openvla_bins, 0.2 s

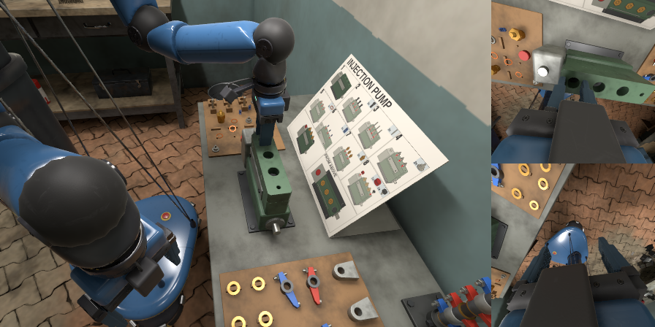R -148 180 383, -3 67 74, -56 61 -57, 94. L 44 -69 627, -3 67 74, 17 73 -66, 31. Base. Camera 590, 3 -67 -74

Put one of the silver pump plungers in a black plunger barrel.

128 128 128 128 128 128 255 128 122 126 128 128 128 83 128 128 128
